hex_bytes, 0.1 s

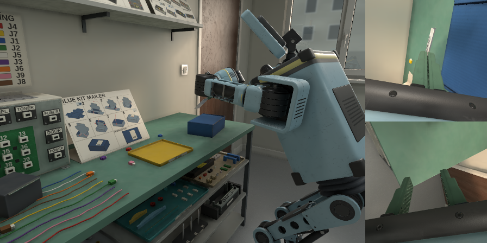R 418 262 1508, -40 87 30, -69 -50 52, 45. L 163 231 1448, -64 57 51, 45 82 -35, 0. Base. Camera 441, 0 26 97, 100 0 0

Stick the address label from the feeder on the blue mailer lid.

800800800800800800966800800800800800800FF0800800800
